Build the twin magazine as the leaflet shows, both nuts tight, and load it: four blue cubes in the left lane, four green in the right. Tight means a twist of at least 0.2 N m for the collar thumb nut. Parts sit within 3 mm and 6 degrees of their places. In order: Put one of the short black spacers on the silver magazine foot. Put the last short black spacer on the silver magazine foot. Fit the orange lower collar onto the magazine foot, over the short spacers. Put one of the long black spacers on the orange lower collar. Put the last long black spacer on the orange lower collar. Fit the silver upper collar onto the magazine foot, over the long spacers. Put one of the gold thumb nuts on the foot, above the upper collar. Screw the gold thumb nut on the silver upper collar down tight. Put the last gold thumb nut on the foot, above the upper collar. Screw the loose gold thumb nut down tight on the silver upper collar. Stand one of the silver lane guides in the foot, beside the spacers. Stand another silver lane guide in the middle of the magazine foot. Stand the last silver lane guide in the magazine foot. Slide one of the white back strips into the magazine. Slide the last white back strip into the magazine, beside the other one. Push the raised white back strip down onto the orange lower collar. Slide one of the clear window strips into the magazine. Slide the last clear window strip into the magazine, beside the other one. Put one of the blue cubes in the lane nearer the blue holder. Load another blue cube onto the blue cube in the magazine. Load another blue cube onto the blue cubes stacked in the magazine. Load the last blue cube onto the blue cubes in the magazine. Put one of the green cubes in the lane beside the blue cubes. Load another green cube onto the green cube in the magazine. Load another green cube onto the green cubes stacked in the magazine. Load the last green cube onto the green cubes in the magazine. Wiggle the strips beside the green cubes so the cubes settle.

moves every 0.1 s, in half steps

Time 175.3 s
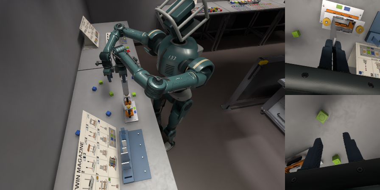C548 R432688463501600501508499600040e453618532 L468654418500600501517501401004e512609358

hold
hold
L499502498
L499506498
L500510500
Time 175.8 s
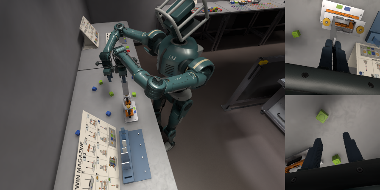C548 R432688463501600500508499600040e453618532 L468654418500600501517501401004e512610358

L503512500
L502512499
L500510500498498501500
L500510500
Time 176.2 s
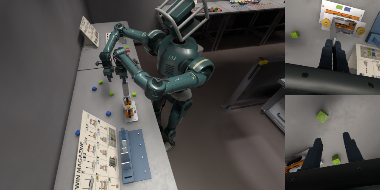C548 R432688463501600500508499600040e453618532 L468657418500600501517500402004e512611357

L501512502
L502512499
L502512499
L500510500
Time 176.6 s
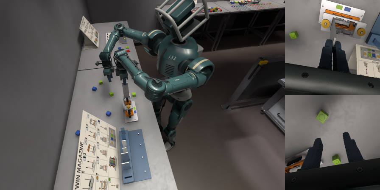C548 R432688463501600500508499600040e453618532 L468659418500600500518500402004e512612357

L501510502
L500510500
L500512500
hold
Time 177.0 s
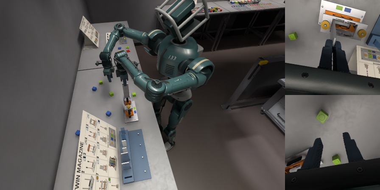C548 R432688463501600500508499600040e453618532 L469662418500600500518500402004e512614357

hold
L499500498
L499500498498500501500
hold
L498508501
L498524501
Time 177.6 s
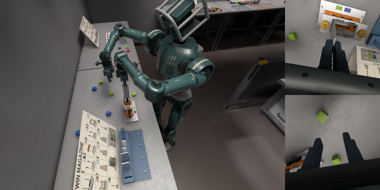C548 R432688463501600500508499600040e453618532 L468663418500600500518500402004e512614357

L500542500
L499554498
L499558498e499522498
L500558500
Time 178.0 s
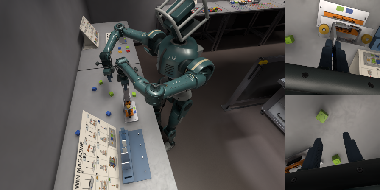C548 R432688463501600500508499600040e453618532 L468673418500600500518500402004e512619357

L500550500
L500536500
L500528500
L500526500
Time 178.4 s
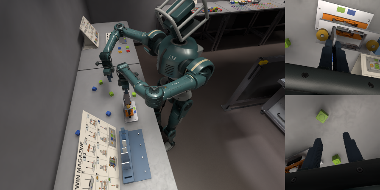C548 R432688463501600500508499600040e453618532 L468682418500600500518500402004e511624357

L502530499
L502532499
L502524499
hold
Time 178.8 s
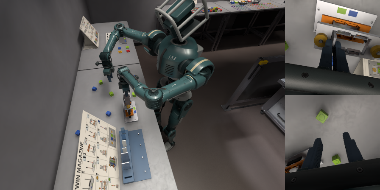C548 R432688463501600500508499600040e453618532 L468688418500600500517500402004e511627357

hold
L499500498
hold
hold
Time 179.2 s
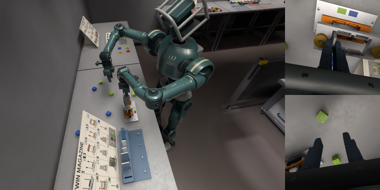C548 R432688463501600500508499600040e453618532 L468689418500600500518500402004e511627357

L502500499500500500522
hold
hold
hold
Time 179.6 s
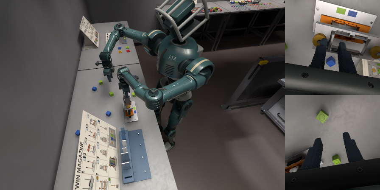C548 R432688463501600501508499600040e453618532 L469689417500600500518500402025e512627356

hold
hold
L499490506
L499470506
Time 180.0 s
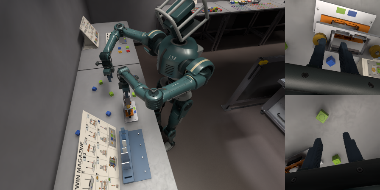C548 R432688463501600500508499600040e453618532 L469687418500600500518500402026e511627356

L499458483
L501458445
L504470411
L506486391e550486435
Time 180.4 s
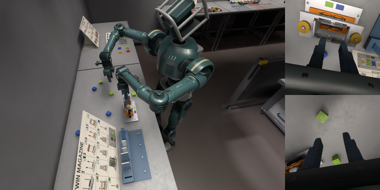C548 R432688463501600500508499600040e453618532 L469679405500600500518500402026e516623349

L505496384
L506500381499500498500
L507502383
L506502381
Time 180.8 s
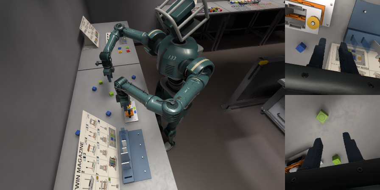C548 R432688463501600500508499600040e453618532 L470679379500600500518500402026e529623336

L507500383
L505500384e549498468
L505502384e545492473
L506502381
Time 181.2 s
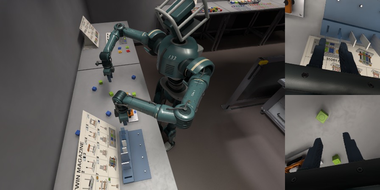C548 R432688463501600500508499600040e453618532 L471680354500600500517500402026e540622328

L507500380
L507500380499500498500
L506500381
L505500384
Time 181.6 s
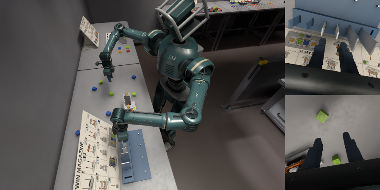C548 R432688463501600500508499600040e453618532 L472679328501600500517500402026e547623325

L507502383
L506504388e495500504
L505510408e487498506
L503514438
